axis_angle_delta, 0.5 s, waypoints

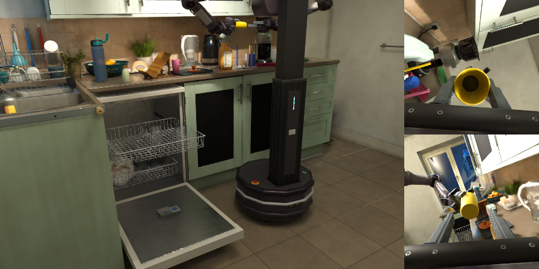R 470 -67 1223, -5 100 7, 97 6 -25, 64. L 452 69 1221, 50 -86 7, -33 -12 94, 55. Base. Camera -1645 1081 1219, 89 -31 -33, -34 -94 -3

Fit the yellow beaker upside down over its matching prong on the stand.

right position: -0.2 0.2 0.8; rotation: 0.99 0.15 -0.03 6.1
left position: 0.7 -2.2 1.1; rotation: -0.99 -0.15 -0.02 5.4; gripper: 5.1
base: 0.0 0.0 0.0
